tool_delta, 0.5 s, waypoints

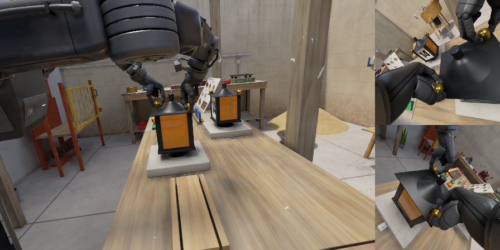R -3 114 625, 0 100 -1, -41 1 91, 17, tips 12 24 104, 20 52 105, 6 54 105, -9 36 47, -18 36 42. L -130 113 727, 0 100 0, -79 0 -62, 17, tips 13 -24 104, 20 -53 105, 4 -53 105, -9 -36 47, -19 -35 43. Base. Camera 339, -2 28 96, 100 8 0

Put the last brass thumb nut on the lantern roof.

R499501501499501624485t501515496i499492498m500493497r500500500l500500500 L499500501500500624485t501485495i499508498m501508497r500500500l500500500 B500500500
